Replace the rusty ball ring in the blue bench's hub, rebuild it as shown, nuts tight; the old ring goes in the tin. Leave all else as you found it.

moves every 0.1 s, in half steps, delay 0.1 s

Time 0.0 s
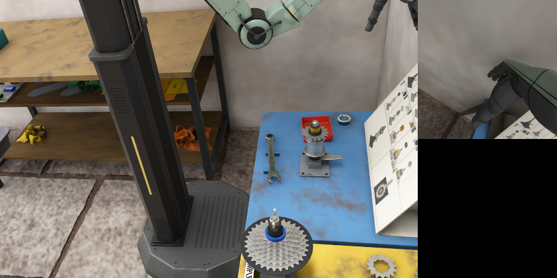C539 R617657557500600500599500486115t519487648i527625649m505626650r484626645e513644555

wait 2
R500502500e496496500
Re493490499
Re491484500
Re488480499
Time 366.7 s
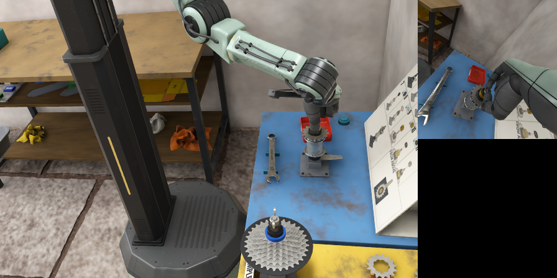C539 R544680476502600503549496587002t520540627i525569630m508552584r487549574e477614510

R501500497500576500500m500500496r500501497
R500500496500576500500t506520490i504481488m500500496r500501497
R498500496500576500500
R498500496499576498500i504481488m500500497r500501497
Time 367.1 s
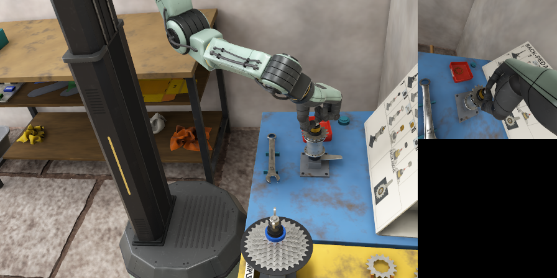C539 R544680475503600502585496552001t520540628i524569630m508552579r487549571e467623519

R498500496499576498500
R498500496500574500500m500501498r500501498
R497500499500570500500m500502498r500501498
R497500499499566498500
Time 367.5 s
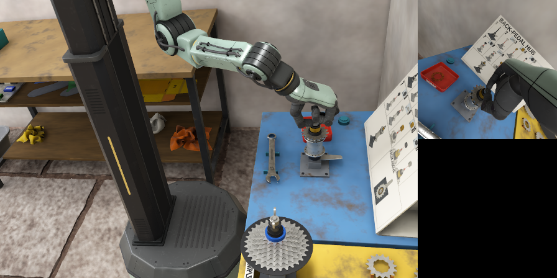C539 R544680475504600500600496498002t520540628i524569630m508553577r487551569e457630534

R497498499499562498500
R497498499500558500500
R497498499500556500500
R497498499500556500500
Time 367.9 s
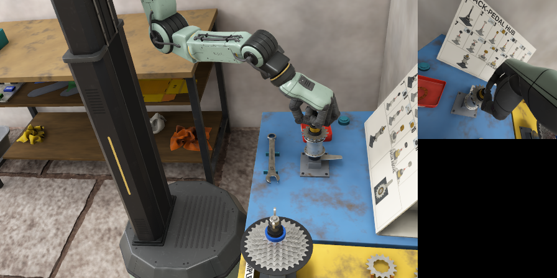C539 R544680475503600498586496449002t520540628i524569630m508554576r487551567e450633545

R497498499500556500500
R496498500499554498500
R496498500499554498500
R496498502500556500500
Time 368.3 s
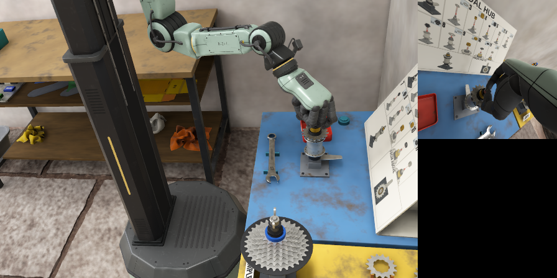C539 R543680475503600496562495421002t520540628i524569631m508554576r487551567e449633548

R496498502500558500500
R496498502500562500500t506520490r500501500
R496498502501566502500
R496498502501572502500
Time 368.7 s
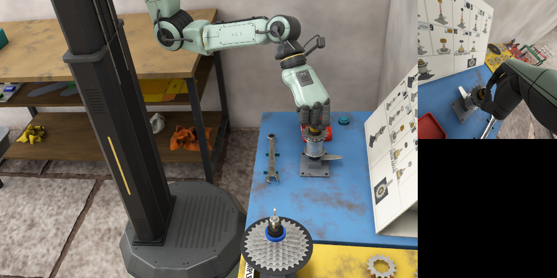C539 R543680475501600496521495402002t520540628i524569631m508554576r487552567e454633547

R497498504500576500500
R497498504500576500500
R499498503500576500500
R499498503500576500500
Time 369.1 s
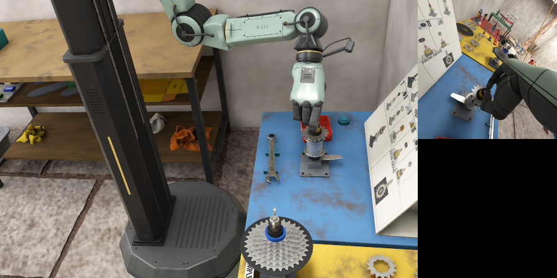C539 R542680475499600496465496407003t521540628i524569630m508554576r487552567e468629543

R499498503501576502500
R499498503501568502500
R499498503500556500500
R499498503502540499500
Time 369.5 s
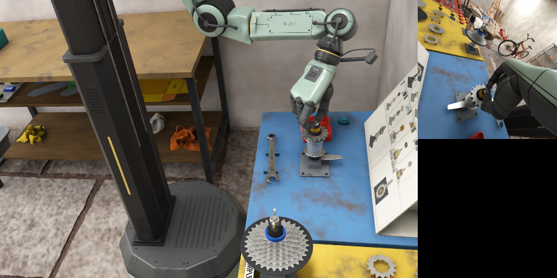C539 R542680476496600497419495441003t521540628i524569630m508554576r487552567e488619534

R499498503502526499500
R498498501500514500500
Rt506520490
hold
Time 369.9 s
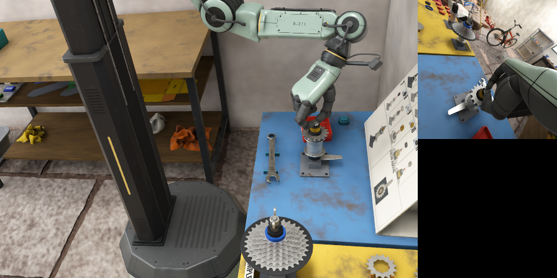C539 R542680476496600497412495452003t521540628i524568630m508554576r487552567e491616532

hold
R500498500500498500500t504512495i503488494
R500498500500494500500t500502499i500498499
R500498500500488500500t499500500i499500500
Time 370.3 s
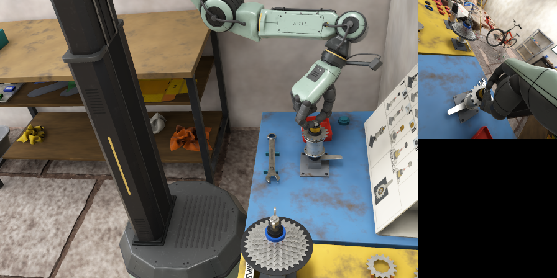C539 R542680476496600498413495451003t522539628i526569631m508554576r487552567e492616532

R499498498500482500500t499499500i498501500
R499500498500470500500i500500499
R499500498500458500500t500499499i500500499
R497500499499444498500t500496500i500503499
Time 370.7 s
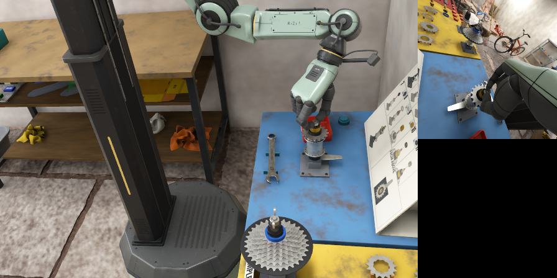C539 R542680476496600497426495432006t521537628i524571631m508554576r487552567e485621536

R497500499499430498500t500494501i499508499m500499506r500498505
R499500498500424500500t500495500i499508499m500498509r500498506
R501500497500424500500t501499500i500504500m500499510r500499506
R501502497499424498500t501502500i500500501m500500507r500499507
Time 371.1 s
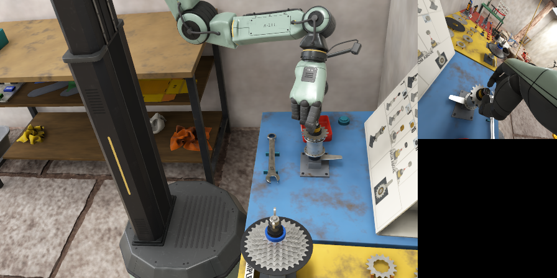C539 R542680475498600496466496406014t521532628i523578630m508552583r487550572e473627541

R501502497499424498500t501503501m500500505r500499506
R501500497499428498500t500503500r500498505
R501498497499432498500m500500502
R502500499501436497500
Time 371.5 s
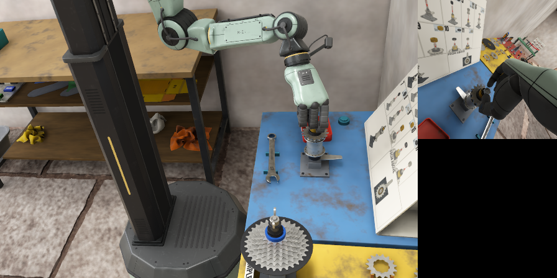C539 R542680475500600496521496402011t522535629i523577631m508552589r487549579e458632546

R502500499501442497500
R501500497499444498500
R504500498499444498500
R502500499501446497500
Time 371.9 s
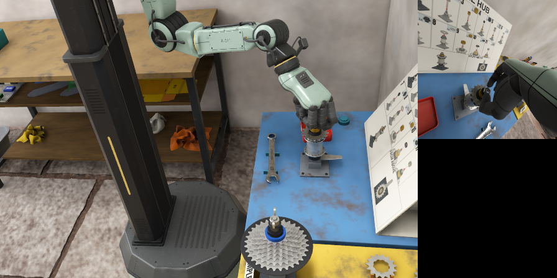C539 R543680475502600496562496422010t522536628i523577631m508552589r487548579e450633548

R502500499501446497500
R502500499502446499500
R504500498500446500500
R502500499500444500500
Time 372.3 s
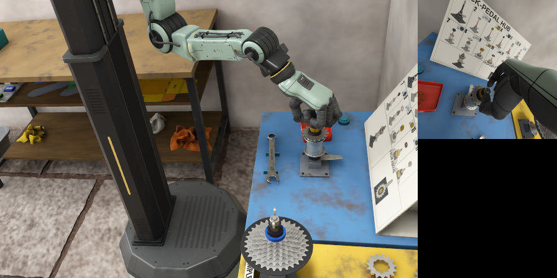C539 R543680475504600498588496453010t522536628i523577631m508552589r487548579e450633545

R502500499502440499500
R502500499502438499500
R502500499500434500500
R503500501501430502500
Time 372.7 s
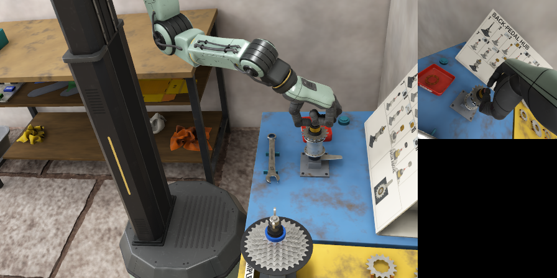C539 R544680475505600499600495498010t522536628i523577631m508552589r487548579e454631537

R503500501501426502500
R503500501501424502500
R504500503501424502500
R502498504501424502500
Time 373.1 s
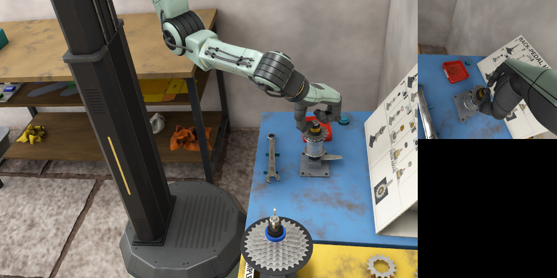C539 R545680475504600502581496558010t522536628i523577631m508552589r487548579e467623520

R500498504501424502500
R502498504501424502500
R501500502501424502500
R499500503501426502500
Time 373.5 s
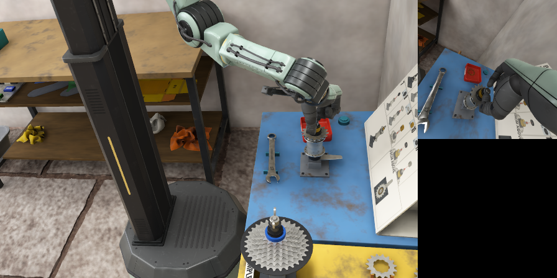C539 R545680476503600503543496590010t522536628i523577631m508552589r487548579e477615510

R499498503499434503500
R500498504499446503500
R499498503499462503500
R499498503501476502500
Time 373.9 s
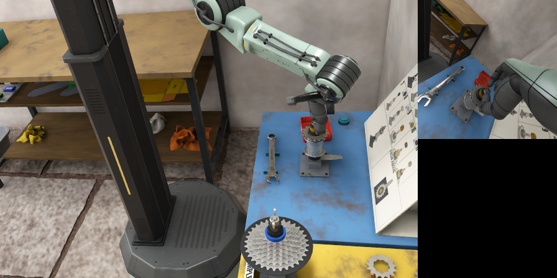C539 R545680476501600505498496600010t522536628i523577631m508552589r487548579e491601502

R498498501501488502500
hold
hold
hold
R500500500500486500500t500502500i500496500
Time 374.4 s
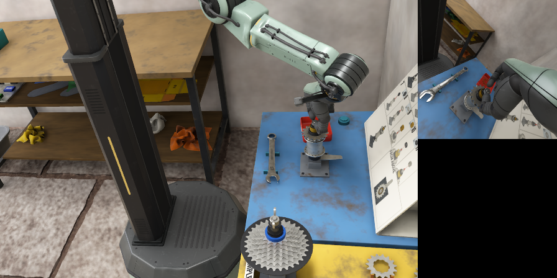C539 R544680476499600505490495599010t522536628i523577631m508552589r487548579e495597501

R500500500499472498500t500504500i500495500
R501500502i501494500
Rt500503500i501494500
Rt500497500i501494500
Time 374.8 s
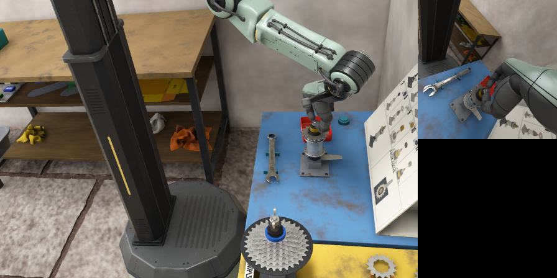C539 R544680477500600504478496597005t522538629i524572631m508552589r487548579e498594500

R500500500500504500500t500498500i500499500
R500500500500512500500t501506497i501493496m500500498r500500499
R501500497498522501500t502516493i503487491m500500496r500500497
R501500497500534500500t502521489i504481487r500500496
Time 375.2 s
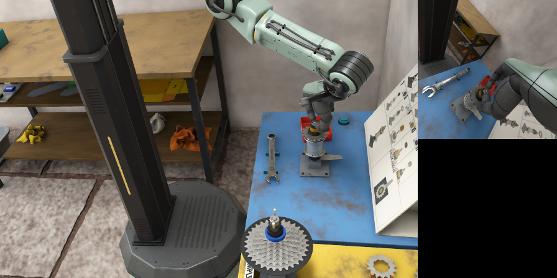C539 R544680477500600504482496598005t522537628i524570631m508552589r487548579e497595500

R499500498500546500500m500500496
R499500498500560500500t503521490i503479487m500500496r500500496
R500500496500570500500m500500496
R500502496502576499500m500500496r500500497
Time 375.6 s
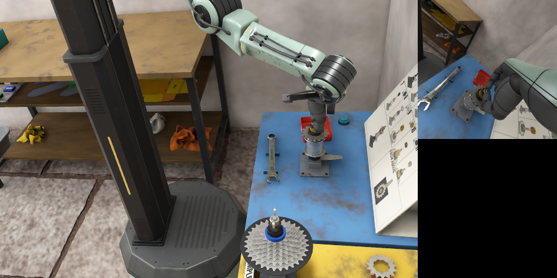C539 R545680476500600504516496599003t522539628i525569631m508553584r487548575e487605504

R500502496501578497500m500500496r500501497
R498502496499580498500
R498502496500580500500m500500497r500501497
R498502496500578500500
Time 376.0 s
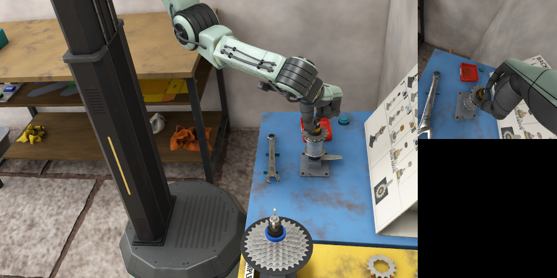C539 R545679475503600503573496568002t522540628i524570632m508553579r487549571e469622518

R499502498500578500500m500501498r500501498
R496502497499580498500
R497502499499578498500
R497502499498574501500m500501499r500502499
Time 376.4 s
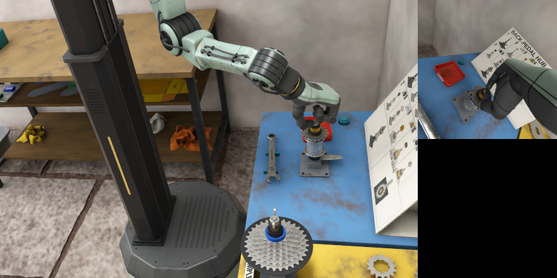C539 R544679475505600501599495515003t522540628i524570632m508553576r487550569e457630533

R497502499498568501500
R497502499500564500500
R497502499500560500500
R497502499498556501500
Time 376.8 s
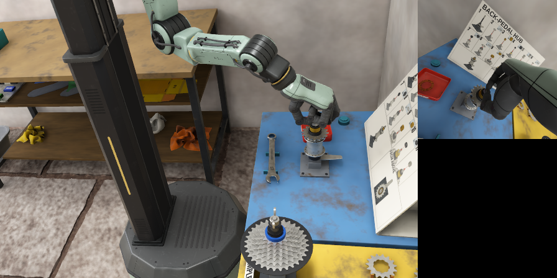C539 R544679475504600499593496465003t522540629i524569632m508554576r487552568e451633543

R497502499498556501500
R497502499500554500500
R498502501500554500500
R498502501500556500500
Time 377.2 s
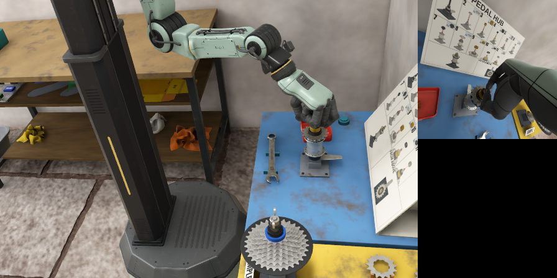C539 R543680475503600497575496434003t522539629i524569632m508554576r487552568e450633547

R498502501500556500500
R498502501500556500500
R498502501500560500500
R498502501501564502500
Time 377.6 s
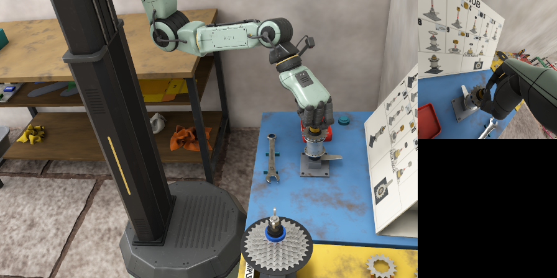C539 R543680475502600496541495409003t522539629i524569632m508554576r487552568e452633548

R498502501501568502500
R499502503500574500500
R499502503500578500500
R499502503501578502500
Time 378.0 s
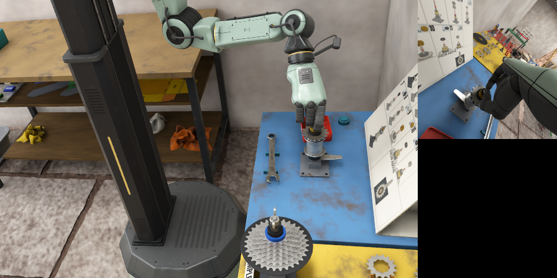C539 R542680475500600495490495401003t522539629i524569632m508554576r487552568e463631545

R499502503503578501500
R499502503502578499500
R501500502500570500500
R501500502501558502500
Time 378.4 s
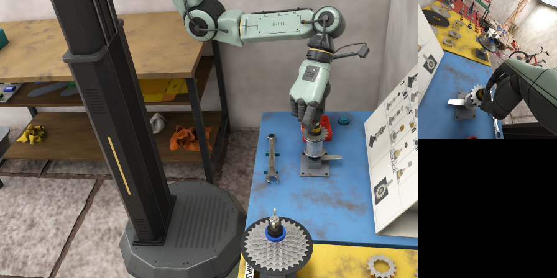C539 R542680476498600496431495428003t522539629i524569632m508554576r487552568e484621536

R501500502503544501500
R500500500502530499500
R498500501502516499500
hold
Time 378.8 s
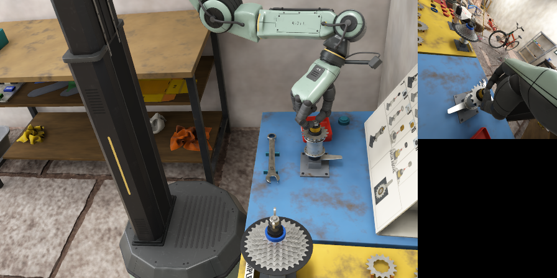C539 R542680476496600497414495450003t522539629i524569632m508554576r487552568e491616532

R500500500500500500500
hold
Rt504520490
Rt502510495i502490494
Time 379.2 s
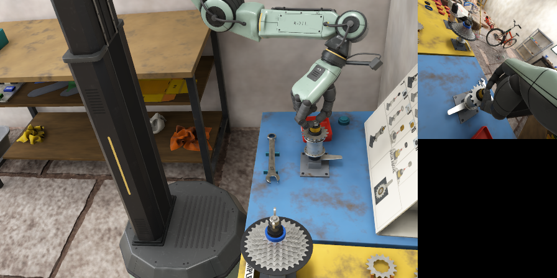C539 R542680476496600498412495452003t522539629i524569632m508554576r487552568e492616532

R500500500500498500500t500499500i500499500
R500500500500492500500i500501500
R500500500500486500500t500499500
R499500498500476500500t500499500i500501500
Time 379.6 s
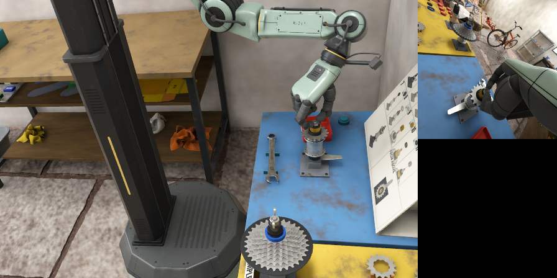C539 R542680476496600498414495449005t522538629i524570632m508554576r487552568e491616532

R499502498500464500500t500498500i500502500
R499502498499448498500t500495500i499506499m500500501r500499501
R499500498499434498500t500494500i499509498m500499506r500498506
R497500499500426500500t500497500i499505499m500498509
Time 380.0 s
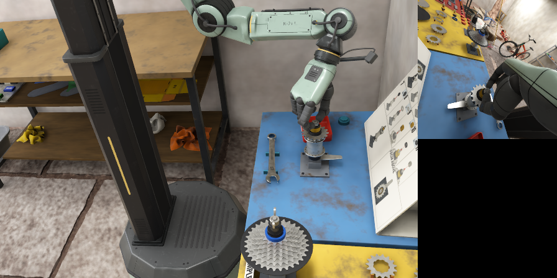C539 R542680476497600497436496423011t522534629i524574631m508554576r487551568e479624539

R499500498500424500500t500501500m500498509r500499506
R500500496499422498500t500503500i500499500m500500507r500499506
R500500496499422498500m500500505r500499506
R501500497499426498500r500499504
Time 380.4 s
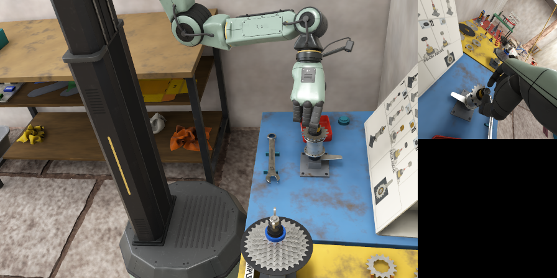C539 R542680475499600496482496402013t522533629i523578631m508552586r487549575e466630543

R501500497499430498500
R502500499499434498500m500500501
R502500499499440498500
R502500499501444497500
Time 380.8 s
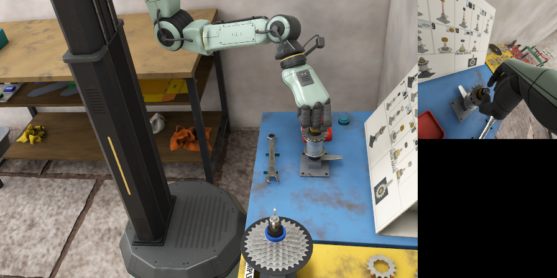C539 R543680475501600496540496409011t522535629i523578631m508552589r487549579e452633547

R502500499501444497500
R501500497501444497500
R503500496501446497500
R504500498500446500500
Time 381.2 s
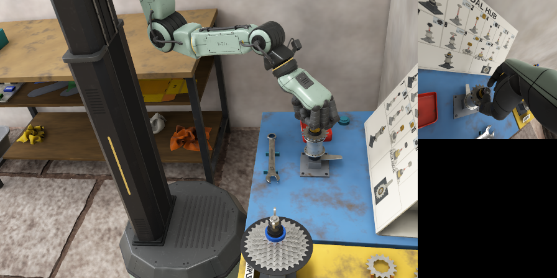C539 R543680475503600497571496430011t522535629i523578630m508552589r487549579e449633547

R502500499500446500500
R502500499502446499500
R502500499502442499500
R502500499500438500500
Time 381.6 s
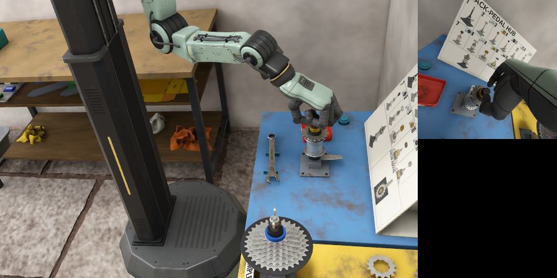C539 R544680475504600498593496465011t522535629i523578630m508552589r487549579e451633543

R503500501500434500500
R503500501501428502500
R503500501501424502500
R503500501503424501500
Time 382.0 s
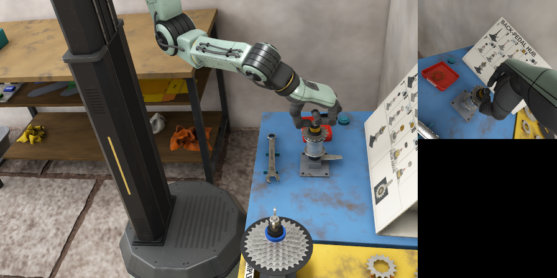C539 R544680475504600500599496515011t522535629i523578630m508552589r487549579e458629532

R501500502503424501500
R501498502501424502500
R502498504501424502500
R502500504501422502500
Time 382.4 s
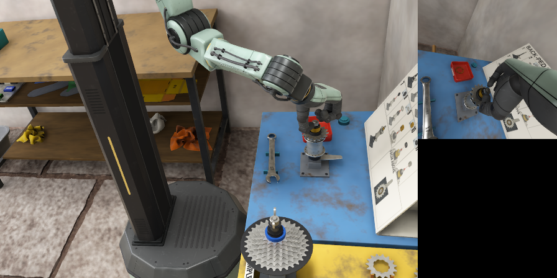C539 R545680475504600503569495572011t522535629i523578630m508552589r487549579e473618513

R500500504501424502500
R500498504499426503500
R500498504499432503500
R499498503499442503500
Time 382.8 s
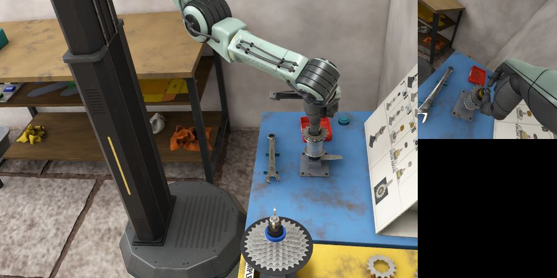C539 R545680476502600504519496598011t522535629i523578630m508552589r487549579e488604503

R499498503501456502500
R499498503500470500500
R498500501498484501500
R498500501498494501500
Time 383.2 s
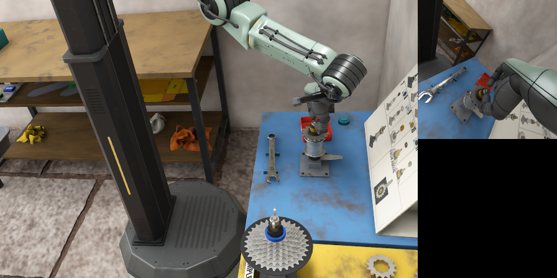C539 R544680477500600505491495599011t522535629i523578630m508552589r487549579e494597501

hold
R500500500
hold
hold
Rt500503500i500497500
